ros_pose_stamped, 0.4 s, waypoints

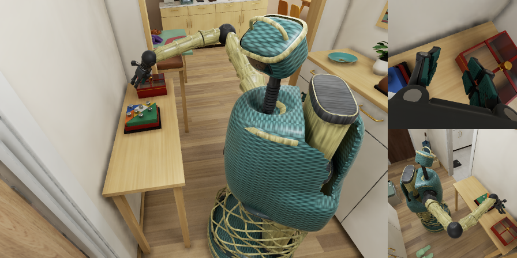R 843 -368 160, 60 -16 -79, -26 -97 -1, 56. Base. Camera 104 673 775, 26 -72 -65, -95 -30 -5
pose: {position: {x: 0.8435, y: -0.3677, z: 0.1596}, orientation: {x: 0.936, y: -0.125, z: 0.325, w: 0.040}}
gripper: {position: 0.0562}
base: {forward: 0.0000, left: 0.0000, turn_left: 0.000}

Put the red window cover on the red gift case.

pose: {position: {x: 0.8496, y: -0.5280, z: 0.1552}, orientation: {x: 0.938, y: -0.088, z: 0.333, w: 0.028}}
